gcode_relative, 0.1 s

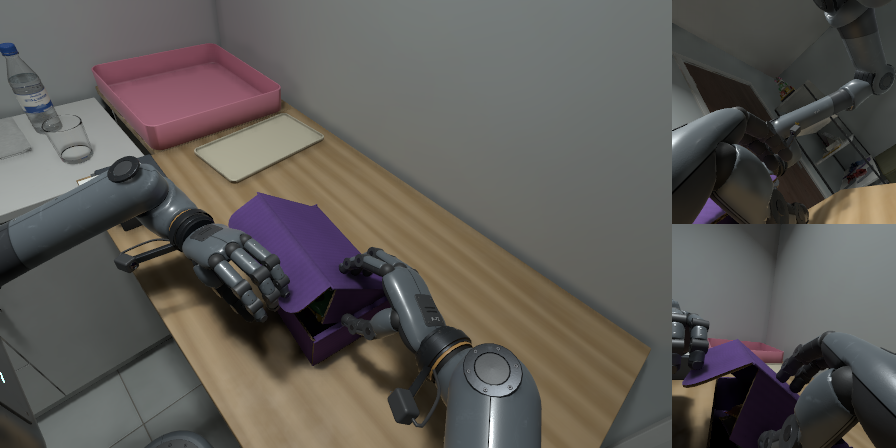R 448 -118 123, -10 75 -66, 60 57 55, 53, tips 16 12 123, 27 81 125, 6 81 124, -16 81 121. L 334 -52 130, 7 -83 -55, -5 55 -83, 47, tips 17 -15 123, 26 -78 125, 6 -79 124, -15 -78 121. Base. Camera 199 -289 551, 54 46 -70, 70 -71 8

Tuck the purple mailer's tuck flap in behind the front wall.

T1 G91 G1 X-1.7 Y0.8 Z-0.5 A0.0 B0.0 C0.0 S51.0
T2 G91 G1 X-0.1 Y-0.1 Z-3.1 A0.0 B0.0 C-0.5 S47.0
